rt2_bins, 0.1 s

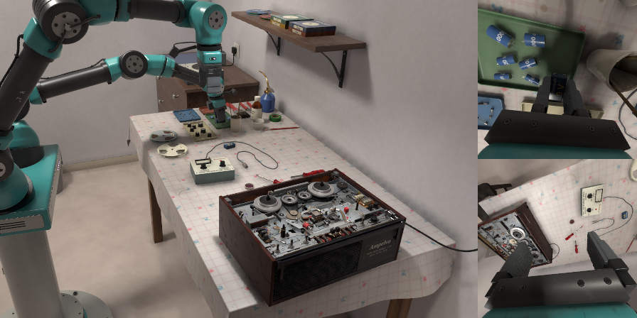R 662 -224 429, 0 0 -100, 0 100 0, 94. L 858 421 50, 21 2 -98, 11 -99 0, 25. Camera 390 -1438 825, 26 85 -46, 96 -28 2

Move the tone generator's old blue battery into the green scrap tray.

0 128 128 128 128 128 128 0 128 128 124 128 128 129 255
